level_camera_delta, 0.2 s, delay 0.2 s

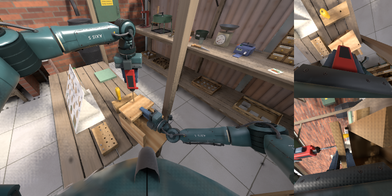R -26 462 376, -72 1 70, 2 100 0, 17. L -77 295 431, 1 100 -1, 100 -1 0, 42. Base. Head 0 44. Camera 633, 0 70 72, 100 0 0

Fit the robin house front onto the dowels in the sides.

R497503497501500501483 L500499500500500500490 B500500500
